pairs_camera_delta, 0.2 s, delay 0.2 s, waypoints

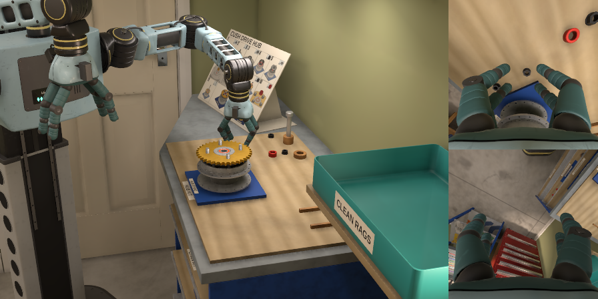R -277 -55 1124, 0 91 41, 72 -28 63, 112, tips 19 -66 131, 19 66 131, -19 66 131, -19 -66 131. L 43 -30 1773, 1 88 47, 96 12 -24, 40, tips 19 28 131, 19 -28 131, -19 -28 131, -19 28 131. Base. Camera 785, 0 -91 -41

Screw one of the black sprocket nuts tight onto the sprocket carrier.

R: position x=+0 y=+0 z=+0 rotation rx=+0.0 ry=+0.0 rz=-0.1 | L: position x=+3 y=+31 z=+14 rotation rx=+0.4 ry=-2.4 rz=-1.8 grip=+1 thumb thumb_x=+0 thumb_y=+0 thumb_z=+0 index index_x=+0 index_y=-1 index_z=+0 middle middle_x=+0 middle_y=-1 middle_z=+0 ring ring_x=+0 ring_y=+1 ring_z=+0
